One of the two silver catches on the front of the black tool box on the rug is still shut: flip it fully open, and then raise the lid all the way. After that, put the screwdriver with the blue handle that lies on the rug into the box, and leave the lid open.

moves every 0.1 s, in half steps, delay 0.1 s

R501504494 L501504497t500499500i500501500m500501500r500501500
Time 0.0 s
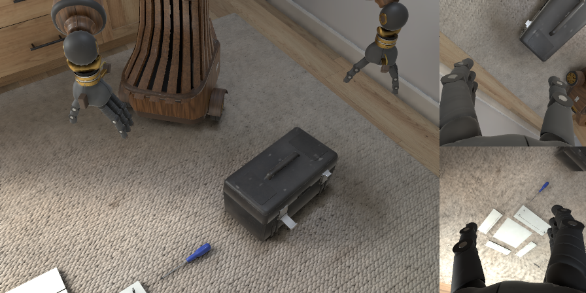C548 R426709462500600500598500480126t500425645i523574647m500574647r477574647e410621540 L624729531500600500402500520126t500576645i523426647m500426647r477426647e592621592

L499500496500504500500t500491500i500509500m500509500r500509500
L496494491500512500500t500488500i500512500m500512500r500512500
L491488482499522503500t500489500i500511500m500511500r500511500
L485480474499530503500t500492500i500511500m500511500r500511500
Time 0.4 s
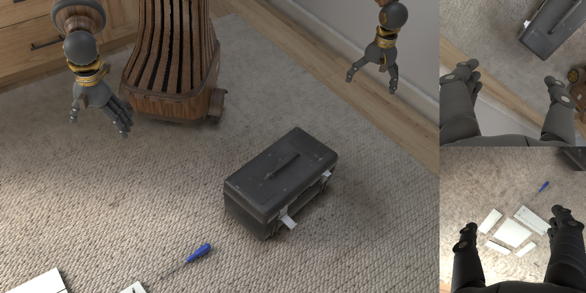C548 R426709462500600500598500480126t500425645i523574647m500574647r477574647e410621540 L623727530500600500404500527112t500566645i523436647m500436647r477436647e592620591

L481472464499538503500t500493500i500510500m500510500r500510500
L478466459499546506500t500494500i500504500m500504500r500504500
L474462457497552507500t500494500i500504500m500504500r500504500
L473460455499554506500t500501500i500502500m500502500r500502500
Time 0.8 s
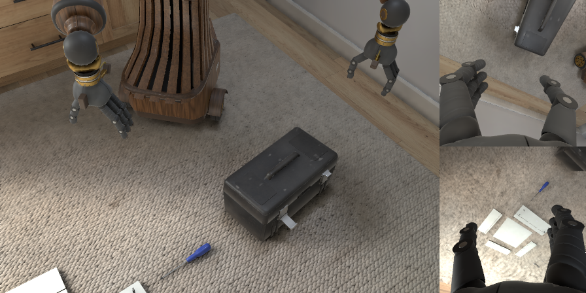C548 R426709462500600500598500480126t500425645i523574647m500574647r477574647e410621540 L618720522496600500417497556095t500558646i523446647m500446647r477446647e593616588

L473462455499554506500t500492501i500508500m500508500r500508500
L473462455499554506500t500497499i500501500m500501500r500501500
L473460455499554506500t500494500i500502500m500502500r500502500
L473458455497554507500t500500499i500497500m500497500r500497500
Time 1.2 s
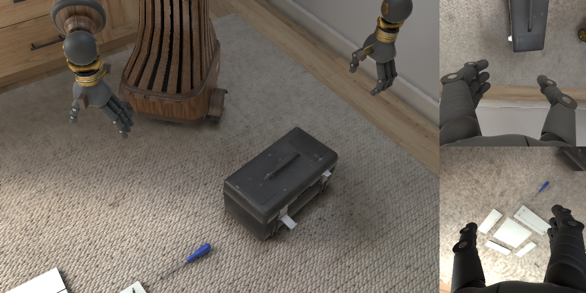C548 R426709462500600500598500480126t500425645i523574647m500574647r477574647e410621540 L611710513492600501448495585086t500554646i523450647m500450647r477450647e594612584

L474458457497552507500
L472458458497552507500
L471458459497554507500
L470456462494554506500
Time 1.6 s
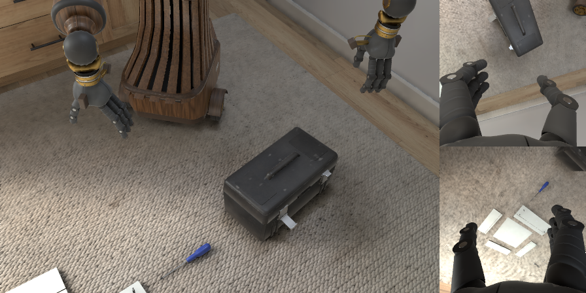C548 R426709462500600500598500480126t500425645i523574647m500574647r477574647e410621540 L605700504488599503487495599089t500554645i523448647m500448647r477448647e593613580

L470456465493552504500
L472454468493552504500
L475458473493546504500
L478466478495538503500
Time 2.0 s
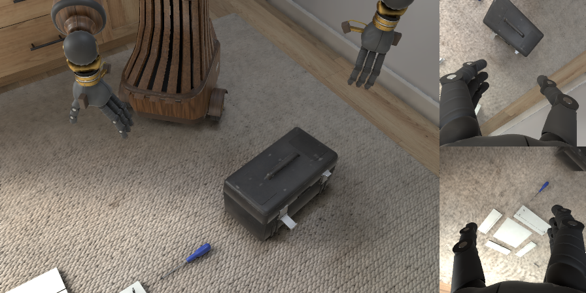C548 R426709462500600500598500480126t500425645i523574647m500574647r477574647e410621540 L598689497486599504527500596089t500554645i523448647m500448647r477448647e592614577

L483476485497528502500
L488484489497518502500
L494492492498510501500
hold
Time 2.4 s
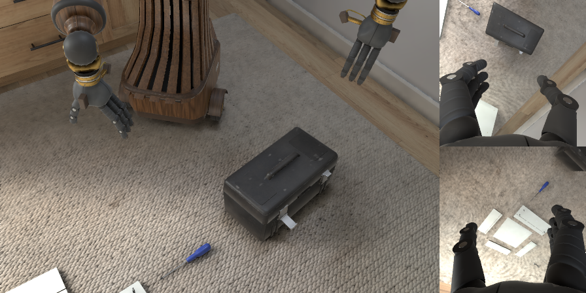C548 R426709462500600500598500480126t500425645i523574647m500574647r477574647e410621540 L595683494485599504545503589089t500554645i523448647m500448647r477448647e592613575

hold
hold
L500502500
hold
R499504496
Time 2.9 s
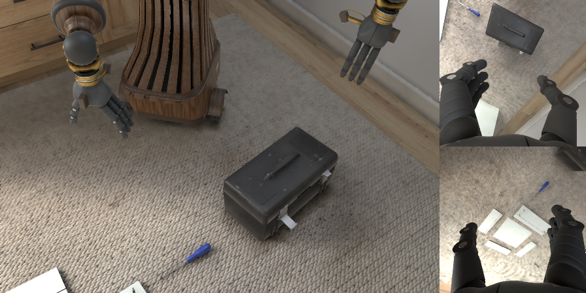C548 R426709462500600500598500480126t500425645i523574647m500574647r477574647e410621540 L595683494485599504546503589089t500554645i523448647m500448647r477448647e591613575

R497502495
R490500492e496502501
R483496489e493512504
R476494489e492516506
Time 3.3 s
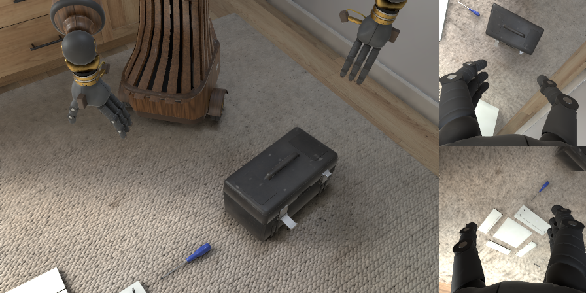C548 R425708462500600500598500480126t500425645i523574647m500574647r477574647e409622540 L595683494485599504546503589089t500554645i523448647m500448647r477448647e591613575

R469492489500502500500
R463492491
R458488494
R453486498501500497500
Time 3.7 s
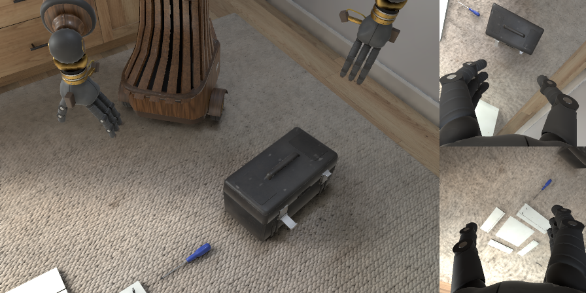C548 R418706460500600500598500479126t500425645i523574647m500574647r477574647e406626542 L595683494485599504546503589089t500554645i523448647m500448647r477448647e591613575

R449484503
R448482505
R447482511
R449480517
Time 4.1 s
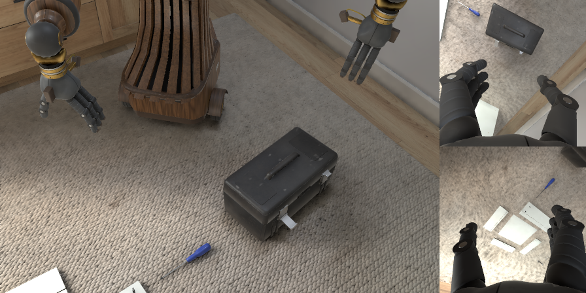C548 R407702461501600500598499479126t500425645i523574647m500574647r477574647e402635546 L595683494485599504546503589089t500554645i523448647m500448647r477448647e591613575

R451482520
R456482520499500503500
R461484521
R466486520
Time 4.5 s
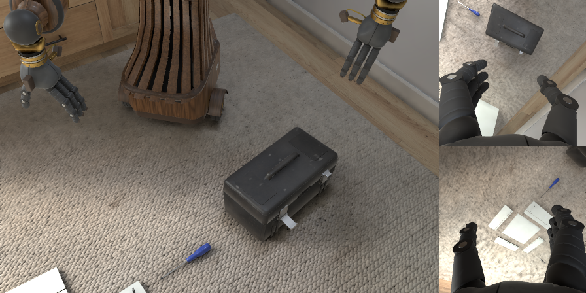C548 R396697465501600500598499479126t500425645i523574647m500574647r477574647e399642551 L595683494485599504546503589089t500554645i523448647m500448647r477448647e591613575

R473488518
R480492513
R488496510501498502500
R493498504
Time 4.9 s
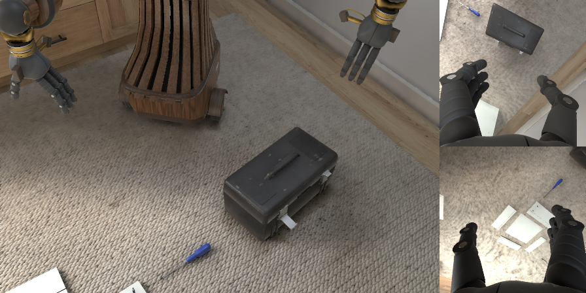C548 R390694469501600500598499479126t500425645i523574647m500574647r477574647e397647554 L595683494485599504546503589089t500554645i523448647m500448647r477448647e591613575

hold
hold
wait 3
R502504499
hold
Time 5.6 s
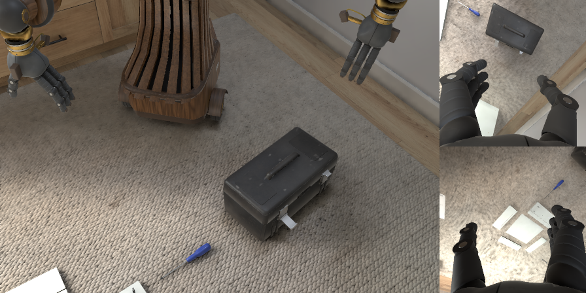C548 R389693470500600500598500480126t500425645i523574647m500574647r477574647e396647555 L595683494485599504546503589089t500554645i523448647m500448647r477448647e591613575

hold
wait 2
R500508500 L501508497
R500514500e501510497 L501514497e504498499
R500522500e501520497 L500520500e507502500
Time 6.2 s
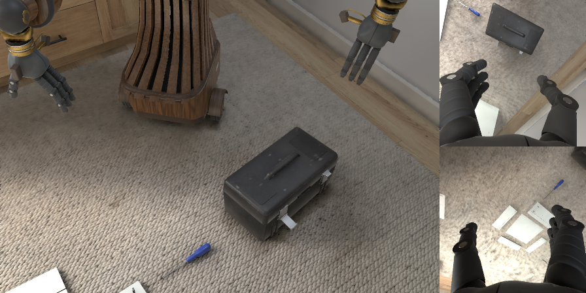C548 R389694470500600500598500480126t500425645i523574647m500574647r477574647e397647555 L595684494486599504546503589089t500554645i523448647m500448647r477448647e591614575

R500526500e501524497 L500526500e506508501
R500530500e501528497 L501532497e504516499
R500538500e501534497 L501538497e504524499
R500544500e501536497 L502544499e503530498
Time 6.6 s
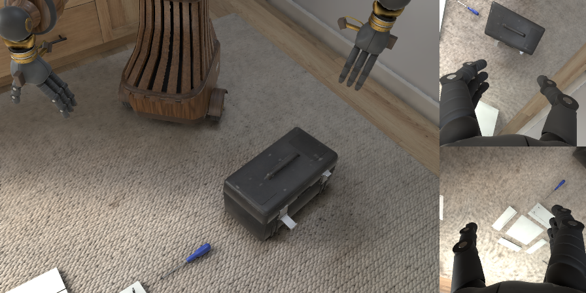C548 R389700470500600500598500480126t500425645i523574647m500574647r477574647e397653555 L595689494485599504546503589089t500554645i523448647m500448647r477448647e591619575

R500548500e499536498 L502550499e502534499
R500548500e499536498 L499550498e502534499
R499546498e499536498 L499544498e502530499
R499540498e499536498 L501540497e504526499
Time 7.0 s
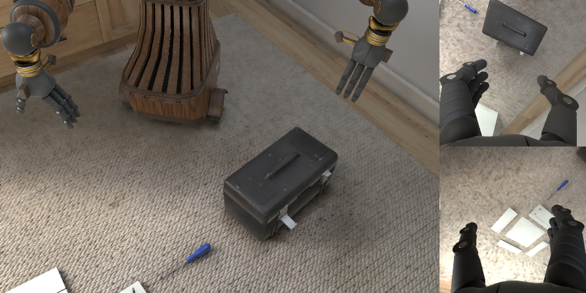C548 R389710470500600500598500480126t500425645i523574647m500574647r477574647e397662555 L595700494485599504546503589089t500554645i523448647m500448647r477448647e591629575

R500540500e501538497 L501542497e504528499
R500542500e501538497 L499542498e504526499
R500542500e501538497 L500542500e504526499
R500540500e501538497 L502540499e504524499
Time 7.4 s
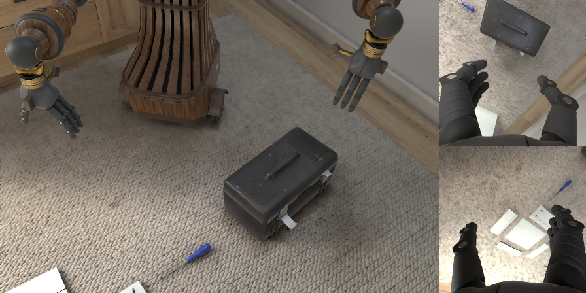C548 R389719470500600500598500480126t500425645i523574647m500574647r477574647e396671555 L595709494485599504546503589089t500554645i523448647m500448647r477448647e591639575

R500540500e501538497 L502540499e504526499
R500544500e501538497 L501542497e504528499
R500542500e501538497 L499542498e504528499
R500542500e501538497 L499544498e504528499
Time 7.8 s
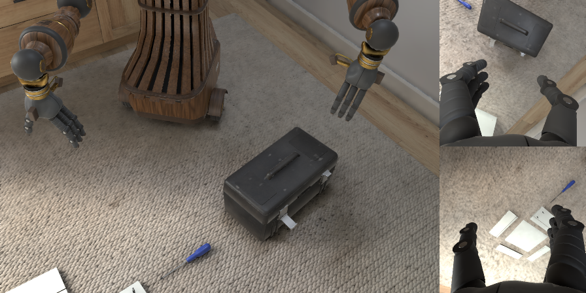C548 R389728470500600500598500480126t500425645i523574647m500574647r477574647e396680555 L595718494485599504546503589089t500554645i523448647m500448647r477448647e591648575

R500542500e501538497 L502542499e504526499
R500540500e501538497 L502540499e504524499
R500542500e501538497 L501544497e504528499
R497544499e499538498 L498544497e502532499
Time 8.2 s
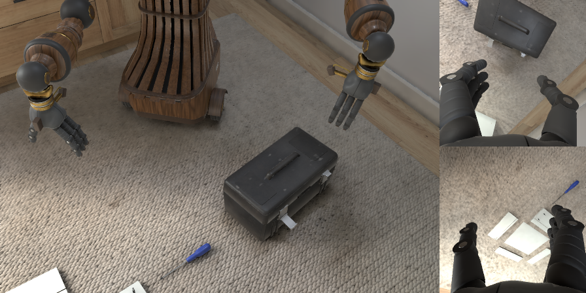C548 R389737470500600500598500480126t500425645i523574647m500574647r477574647e397689555 L595727494485599504546503589089t500554645i523448647m500448647r477448647e591657575

R497542499e499536498 L499540498e503530498
R500540500e501536497 L499540498e504526499
R502540499e501536497 L502540499e504526499
R502540499e501536497 L503540501e506522501
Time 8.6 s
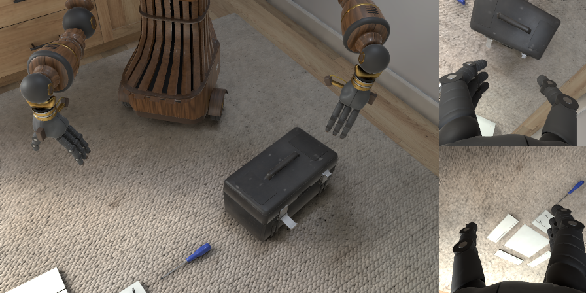C548 R389746470500600500598500480126t500425645i523574647m500574647r477574647e396698555 L595736494485599504546503589089t500554645i523448647m500448647r477448647e591666575

R502542499e501536497 L502544499e506524501
R500542500e501538497 L500544500e504528499
R500540500e501538497 L500540500e504524499
R500542500e501538497 L501540497e504526499
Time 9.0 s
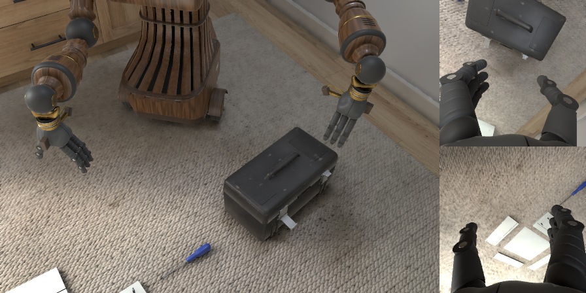C548 R389755469500600500598500480126t500425645i523574647m500574647r477574647e396707555 L595745494485599504546503589089t500554645i523448647m500448647r477448647e591675575

R500544500e501538497 L501544497e503530498
R500542500e501538497 L502544499e504528499
R500540500e501538497 L500542500e504526499
R500542500e501538497 L499542498e504526499
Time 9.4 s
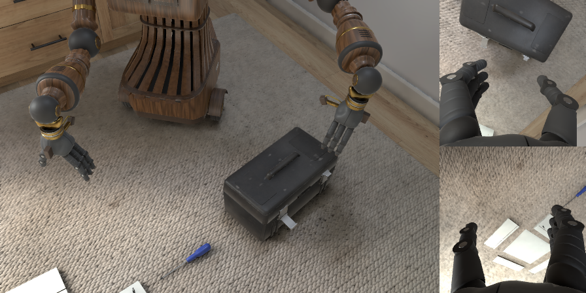C548 R389764470500600500598500480126t500425645i523574647m500574647r477574647e396716555 L595754494485599504546503589089t500554645i523448647m500448647r477448647e591684575

R500542500e501538497 L501542497e504526499
R500544500e501538497 L501542497e504528499
R500542500e501538497 L502540499e504526499
R500540500e501536497 L500542500e504526499
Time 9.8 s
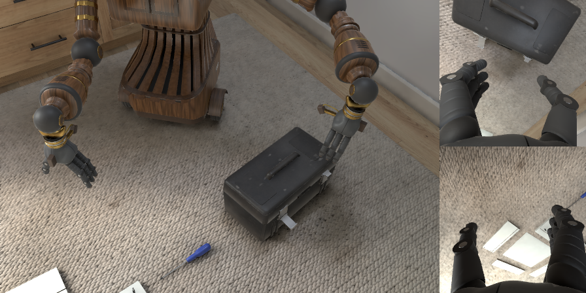C548 R389773470500600500598500480126t500425645i523574647m500574647r477574647e396725555 L595763494485599504546503589089t500554645i523448647m500448647r477448647e591693575

R500540500e501534497 L499542498e504526499
R499540498e501534497 L501540497e504524499
R499542498e501536497 L502540499e504526499
R500540500e501536497 L502540499e504526499
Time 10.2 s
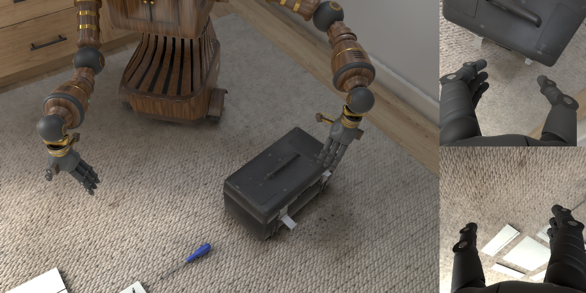C548 R389782470500600500598500480126t500425645i523574647m500574647r477574647e396734555 L595772494485599504546503589089t500554645i523448647m500448647r477448647e591701575

R500538500e501536497 L499540498e504524499
R500536500e501536497 L499536498e507520500
R500530500e501536497 L502530499e507514500
R502522499e501526497 L502524499e507508500
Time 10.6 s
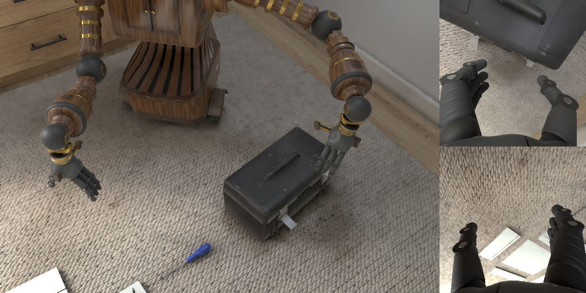C548 R389790470500600500598500480126t500425645i523574647m500574647r477574647e396743555 L595780494485599504546503589089t500554645i523448647m500448647r477448647e591710575

R502516499e499514496 L499518498e504502499
R500512500e499506496
L502506499
hold
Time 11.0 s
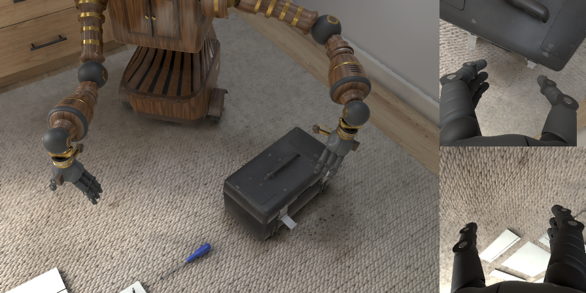C548 R389793470500600500598500480126t500425645i523574647m500574647r477574647e397747555 L595783494485599504546503589089t500554645i523448647m500448647r477448647e592713575

R499502498
hold
hold
R500506500 L499506498
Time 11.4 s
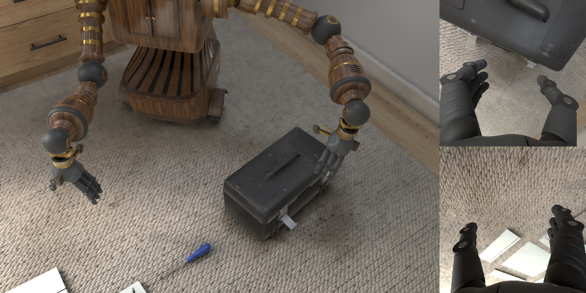C548 R389794469500600500598500480126t500425645i523574647m500574647r477574647e397747555 L595783494485599504546503589089t500554645i523448647m500448647r477448647e591713575

R500518500e501512497 L499518498e504500499
R500534500e501530497 L502534499e504516499
R500546500e501540497 L502546499e504530499
R500550500e499540498 L501550497e502536499
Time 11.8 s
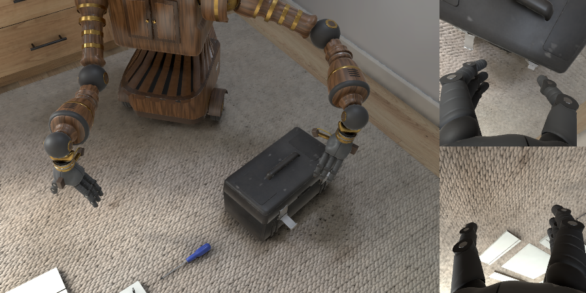C548 R389799470500600500598500480126t500425645i523574647m500574647r477574647e397751555 L595788494485599504546503589089t500554645i523448647m500448647r477448647e591717575

R500550500e499538498 L501550497e502536499
R500544500e501536497 L501544497e504528499
R500530500e499534496 L499530498e507514500
Re499518496
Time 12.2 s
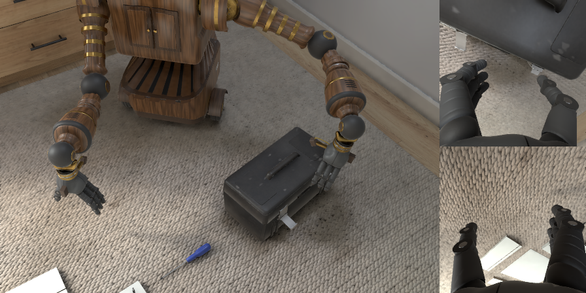C548 R389809470500600500598500480126t500425645i523574647m500574647r477574647e396760555 L595798494485599504546503589089t500554645i523448647m500448647r477448647e591727575

L502502499
hold
hold
hold
